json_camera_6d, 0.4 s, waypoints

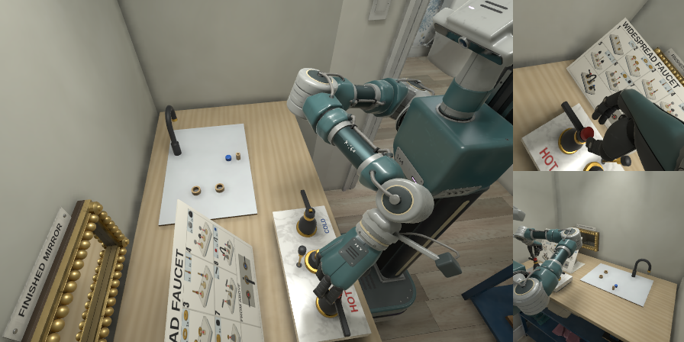R 161 233 524, 0 68 73, -84 39 -37, 30, tips 15 24 125, 23 69 125, 6 69 126, -10 40 66, -21 39 59. Base. Camera 717, -2 -67 -74
{"arm": {"position": [0.161, 0.233, 0.524], "rotation": [0.539, 0.618, -0.572, -0.842, 0.395, -0.368], "gripper": 0.030, "thumb": [0.015, 0.024, 0.125], "index": [0.023, 0.069, 0.125], "middle": [0.006, 0.069, 0.126], "ring": [-0.010, 0.040, 0.066], "little": [-0.021, 0.039, 0.059]}, "base": [0.000, 0.000, 0.000]}

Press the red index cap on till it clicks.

{"arm": {"position": [0.167, 0.242, 0.541], "rotation": [0.539, 0.619, -0.571, -0.842, 0.393, -0.369], "gripper": 0.029, "thumb": [0.015, 0.025, 0.124], "index": [0.023, 0.069, 0.125], "middle": [0.006, 0.069, 0.126], "ring": [-0.010, 0.041, 0.065], "little": [-0.021, 0.040, 0.059]}, "base": [0.000, 0.000, 0.000]}
